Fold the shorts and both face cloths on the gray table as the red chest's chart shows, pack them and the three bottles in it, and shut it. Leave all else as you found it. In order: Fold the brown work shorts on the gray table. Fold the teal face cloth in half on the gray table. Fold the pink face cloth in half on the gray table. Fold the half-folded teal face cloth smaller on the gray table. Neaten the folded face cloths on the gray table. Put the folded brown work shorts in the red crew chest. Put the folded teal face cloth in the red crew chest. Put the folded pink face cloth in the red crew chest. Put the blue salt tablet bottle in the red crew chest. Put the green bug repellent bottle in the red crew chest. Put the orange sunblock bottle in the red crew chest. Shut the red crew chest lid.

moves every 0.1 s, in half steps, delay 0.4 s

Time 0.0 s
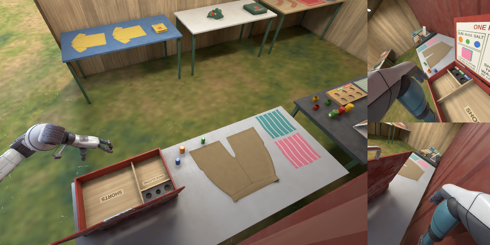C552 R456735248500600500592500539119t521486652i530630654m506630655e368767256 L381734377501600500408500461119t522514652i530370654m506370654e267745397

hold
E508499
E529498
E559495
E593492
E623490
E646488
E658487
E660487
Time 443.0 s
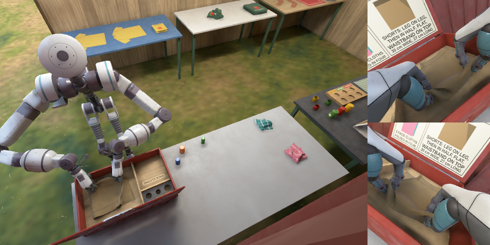C552 R346829367512599504553497415004t522547653i529569655m506573653e210758391 L384829384488599494474503596004t523451652i529428654m506426653e456798500

hold
R502500496 L501500498t501482493
R501498494t502518493i500488495m500497499 L503498495t501488496i500510497m500503499
R502496492t501504498i500499498m500500501 L505496491t499502500i500500499m500498500
R503494490t500498500i500502500m500499502 L503494490t499507501i500497501m500498501
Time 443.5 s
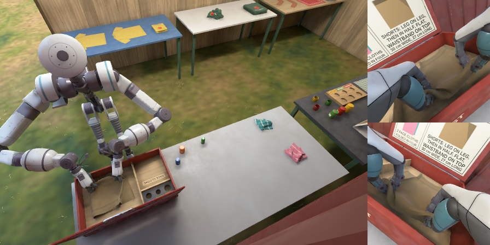C552 R346830368512599504553497415004t522547653i529569655m506573653e209758391 L383830385488599494474503596004t523451652i529428654m506426653e456799501

R504492493t500493500i500506500m500502501 L502492492t499512501i500492501m500495501
R503488495t500489500i500510500m500506501 L503488495t499515501i501488501m500492501
R501480498t500485499i500513499m500511500 L502480496t499517500i501488500m500490500
R501472498t500487500i500511500m500511500 L501472498t500512500i500489500m500489500
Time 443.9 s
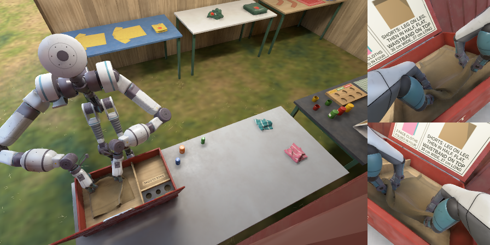C552 R346829367512599504553497415006t522546653i530571654m506574654e210757391 L384829384488599494474503596008t522454652i529427654m506425654e456799500

R500464500t500490500i500509500m500510500 L500464500t500506500i500494500m500493500
R500460500 L500456500t500501500e509480484
R500456500t500498500 L500450500t500499500e510478481
R500452500e497472494 L503446499e510478481
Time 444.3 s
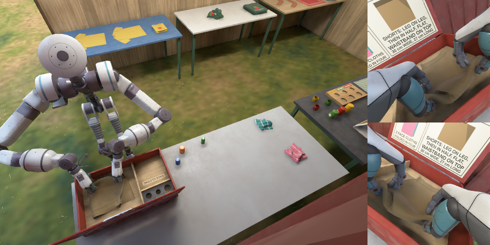C552 R346825367512599504553497415032t521531653i530584654m506583654e210756391 L384825383488599494474502596038t521473653i530414655m506414654e456798499

R498450499e497470494 L504446500
R497444496 L506440501
R495446497 L509442505
R492444498 L515442506
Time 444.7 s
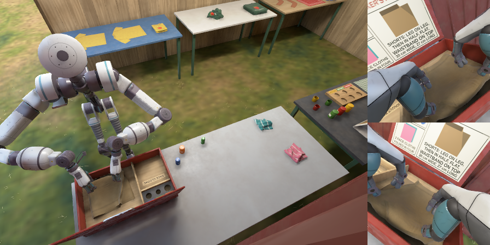C552 R346817367512599504553497415043t521526653i530589654m506589655e209752390 L384816383488599494473503596042t521473653i530411655m506411654e458794495

R487444495 L522446510
R483448493 L528450511
R478454490 L535456512
R474460488e476470510 L538464514
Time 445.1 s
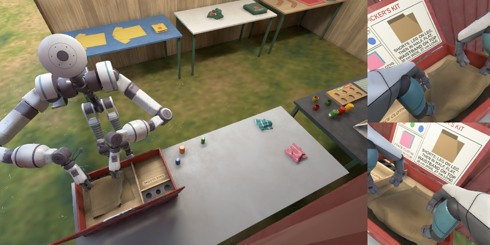C552 R345805366513599504553497415043t521526653i530589654m506589655e208746389 L386804384488599494473503596042t521473653i530411655m506411654e460789493

R470466488 L538470514
R470470488 L537476516e524472527
R472478489 L534480514
R478482490 L528486511
